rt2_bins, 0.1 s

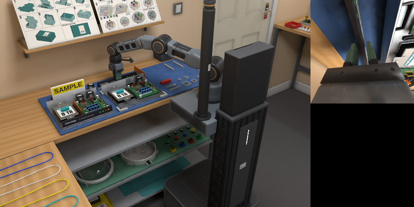R 620 291 918, 0 0 -100, -100 1 0, 24. Base. Camera -1029 1065 1810, 72 -46 -52, -55 -83 -2

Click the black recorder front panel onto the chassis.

0 128 128 126 128 128 128 189 128 128 128
